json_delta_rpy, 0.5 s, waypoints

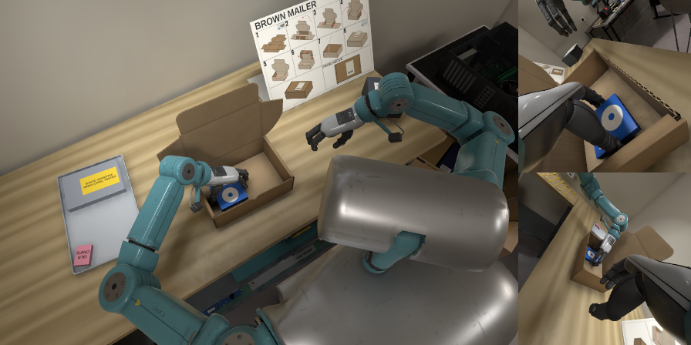R 427 -195 153, 13 8 -99, 43 90 13, 43, tips 15 18 124, 21 76 125, 4 75 125. L 510 68 19, 0 0 -100, 5 100 0, 90, tips 15 4 125, 21 -99 126, 4 -102 125. Base. Camera 81 218 913, 42 -25 -87, -53 -85 -1

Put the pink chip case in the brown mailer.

{"right": {"position": {"x": 0.0, "y": 0.0, "z": 0.1}, "rotation": {"roll": 0.1, "pitch": 0.0, "yaw": 0.0}, "grip": 0.45, "thumb": {"thumb_x": 0.0, "thumb_y": -0.3, "thumb_z": 0.0}, "index": {"index_x": 0.0, "index_y": 0.1, "index_z": 0.0}, "middle": {"middle_x": 0.0, "middle_y": 0.1, "middle_z": 0.0}}, "left": {"position": {"x": 0.7, "y": 8.5, "z": 85.3}, "rotation": {"roll": 0.0, "pitch": -0.2, "yaw": 1.0}, "grip": 0.96, "thumb": {"thumb_x": 0.0, "thumb_y": 2.0, "thumb_z": -1.0}, "index": {"index_x": 0.0, "index_y": -2.2, "index_z": -1.1}, "middle": {"middle_x": 0.0, "middle_y": 0.9, "middle_z": 0.0}}}
